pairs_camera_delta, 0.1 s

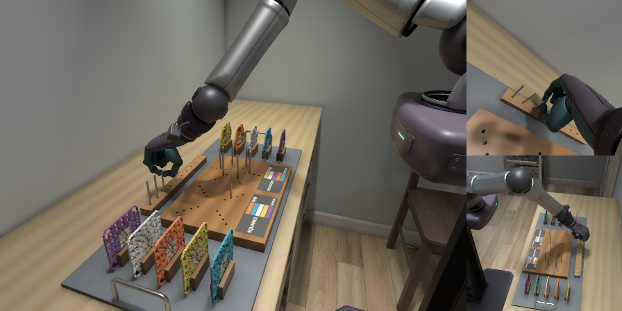R -180 52 700, -10 89 46, -94 -23 26, 0, tips 18 35 106, 19 53 108, 6 43 74, -10 40 66, -21 39 59. Base. Camera 421, 0 -90 -43

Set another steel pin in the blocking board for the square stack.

position x=+0 y=-6 z=-3 thumb thumb_x=+0 thumb_y=+4 thumb_z=-2 index index_x=+1 index_y=-4 index_z=-3 middle middle_x=+0 middle_y=+0 middle_z=-3 ring ring_x=+0 ring_y=+0 ring_z=-3 little little_x=+1 little_y=+1 little_z=-2 | base forward=+0 left=+0 turn_left=+0.0
